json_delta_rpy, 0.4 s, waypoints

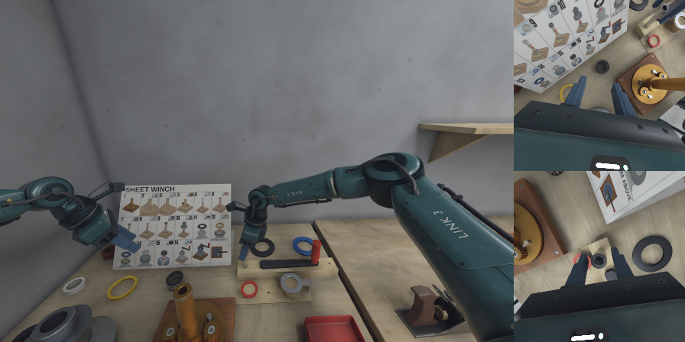R 555 -123 107, 11 24 -96, 90 -43 0, 42. L 575 183 206, 21 -45 -87, -90 -44 1, 46. Base. Head -18 19. Camera 118 -28 542, 90 -28 -33, -30 -95 0

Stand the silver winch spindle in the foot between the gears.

{"right": {"grip": 0.00}, "left": {"position": {"x": -0.6, "y": -0.6, "z": -0.4}}, "base": {"forward": -0.6, "left": 0.1, "turn_left": 0.0}}
